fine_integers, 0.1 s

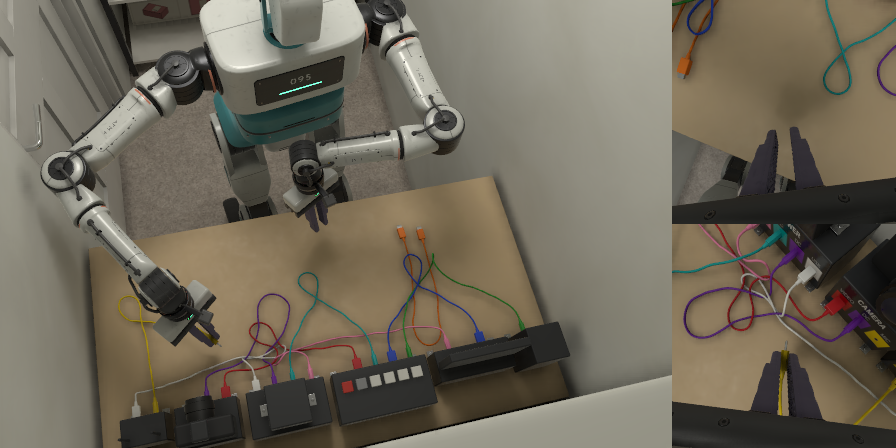R 547 -365 898, 26 17 -95, 53 -85 -1, 10. L 369 -33 895, 22 7 -97, 36 -93 1, 18. Base. Camera 867 -264 2255, -33 18 -93, 37 93 5
54702,-36453,89795,-28981,-8279,-4617,1035,36857,-3325,89476,-30352,-5711,-3557,1787,0,0,0

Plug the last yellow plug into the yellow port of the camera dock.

57091,-40198,89795,-30427,-3435,-4863,0,36875,-3340,89437,-30349,-5704,-3551,1787,-2,0,0
